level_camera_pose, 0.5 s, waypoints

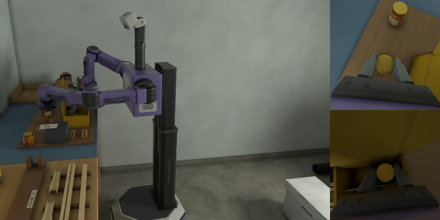R -567 663 1791, -56 82 -12, -21 0 98, 49. L -700 665 1745, -24 82 52, 91 0 41, 46. Base. Camera 741, 1 34 94, 100 -2 0
R358666698444582488479500598049 L325666686476582552591500541046 B500500500

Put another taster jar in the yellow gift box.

R358650700444582489481500598052 L327657680473582550588500547036
